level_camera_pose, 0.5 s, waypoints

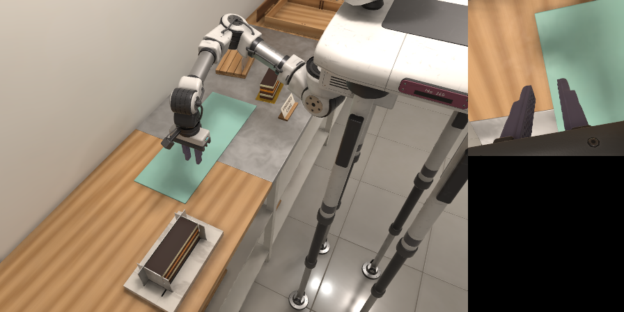R -146 843 752, 0 100 0, -90 0 43, 28. Base. Camera 984, -2 74 67, 100 2 0
R464711438500600500410500543028 B500500500

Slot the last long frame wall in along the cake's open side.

R477711489501600500408501539028
